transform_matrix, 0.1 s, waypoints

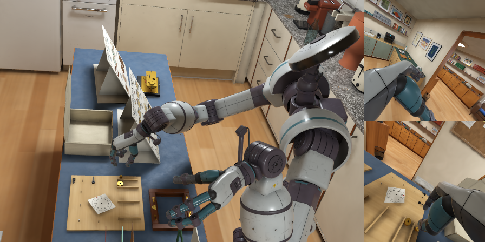R 686 9 126, 4 1 -100, 98 21 4, 17, tips 22 32 153, 23 85 155, 9 54 93. L 470 636 609, 90 3 -44, -2 -99 -11, 119, tips 21 14 152, 30 -130 154, 6 -130 154. Base. Camera 520 1418 1396, -3 -81 -58, -99 -7 15
right matrix: -0.207 0.978 0.037 0.686 0.978 0.207 0.007 0.009 0.000 0.037 -0.999 0.126; gripper: 0.017; thumb: 0.022 0.032 0.153; index: 0.023 0.085 0.155; middle: 0.009 0.054 0.093
left matrix: 0.439 -0.019 0.898 0.470 -0.109 -0.994 0.032 0.636 0.892 -0.112 -0.438 0.609; gripper: 0.119; thumb: 0.021 0.014 0.152; index: 0.030 -0.130 0.154; middle: 0.006 -0.130 0.154
base: 0.000 0.000 0.000

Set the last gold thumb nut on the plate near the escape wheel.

right matrix: -0.204 0.978 0.043 0.686 0.979 0.204 0.010 0.009 0.001 0.044 -0.999 0.083; gripper: 0.018; index: 0.022 0.084 0.155
left matrix: 0.438 -0.016 0.899 0.469 -0.109 -0.993 0.036 0.636 0.893 -0.114 -0.436 0.610
base: 0.000 0.000 0.001
